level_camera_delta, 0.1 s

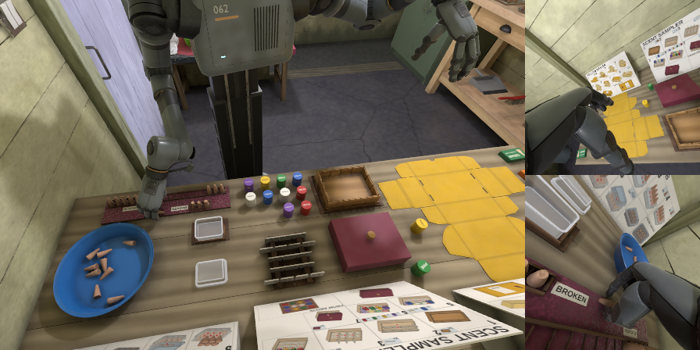R -350 707 412, -29 96 4, -15 0 -99, 9, tips 16 29 123, 25 64 125, 6 44 75, -13 40 66. L 442 325 616, 1 100 -1, -50 1 86, 96, tips 17 13 122, 29 -106 123, 6 -107 125, -18 -107 121. Base. Camera 1551, 0 78 62, 100 1 0

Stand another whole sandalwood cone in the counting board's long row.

R507503501503496539501t501499500i500500500m500500500r500500500 L500500499 B500500500
